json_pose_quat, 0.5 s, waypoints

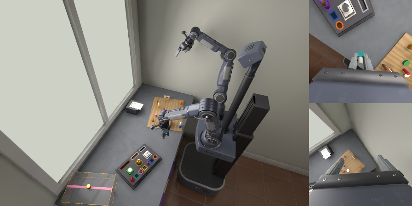R 463 -322 512, 41 -23 -88, -49 -87 0, 105. L 402 277 139, -1 -1 -100, 57 -82 0, 18. Base. Camera 210 963 1169, 26 -67 -70, -93 -36 0
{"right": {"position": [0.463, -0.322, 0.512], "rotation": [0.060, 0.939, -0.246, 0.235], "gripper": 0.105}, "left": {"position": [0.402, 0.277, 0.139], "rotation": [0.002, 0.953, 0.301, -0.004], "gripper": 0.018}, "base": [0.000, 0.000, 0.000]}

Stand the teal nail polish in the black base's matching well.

{"left": {"position": [0.452, 0.464, 0.139], "rotation": [-0.001, 0.875, 0.484, -0.004], "gripper": 0.000}}
